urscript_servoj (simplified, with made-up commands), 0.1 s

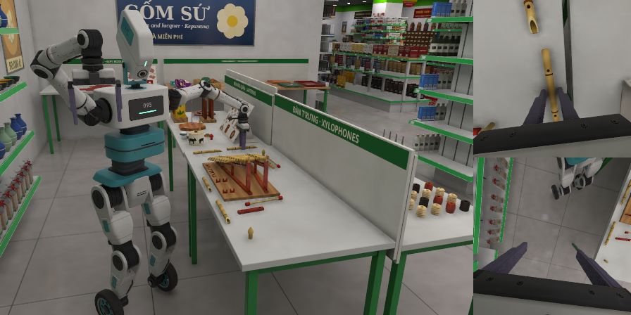R joints -17 138 27 70 -47 106 -145, 420 -429 447, 0 0 -100, 50 87 0, 128. L joints 66 104 -108 54 122 -61 -2, 116 789 14, 0 0 -100, -84 54 0, 31. Torso joints 383. Base. Camera 1565 -1138 739, -58 75 -31, 79 62 2
right: servoj([-0.2905, 2.4108, 0.4699, 1.2199, -0.8122, 1.8504, -2.5279])
right: rq_move(0)
left: servoj([1.1522, 1.8182, -1.8891, 0.9370, 2.1344, -1.0726, -0.0433])
left: rq_move(194)
set_torso([0.383])
set_base([0.000, 0.000, 0.0000])

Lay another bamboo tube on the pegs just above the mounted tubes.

left: servoj([1.1520, 1.8187, -1.8886, 0.9379, 2.1339, -1.0726, -0.0428])
left: rq_move(255)
